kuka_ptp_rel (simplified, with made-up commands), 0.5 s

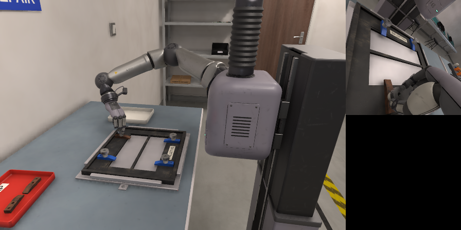R joints 112 46 50 82 145 83 64, 458 -184 42, 1 0 -100, -70 72 -1, 9, tips 13 25 104, 12 56 105, 6 37 57, -9 34 51. Torso joints 706. Base. Camera 124 589 458, 15 -91 -40, -99 -16 0

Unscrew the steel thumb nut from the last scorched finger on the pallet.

PTP_REL {A1 0.35, A2 -10.15, A3 0.76, A4 3.72, A5 -20.71, A6 12.65, A7 -40.55}
GRIP(0.0)
SET_middle({middle_x 0.0, middle_y 0.0, middle_z -1.6})
SET_ring({ring_x 0.0, ring_y 0.5, ring_z -2.0})
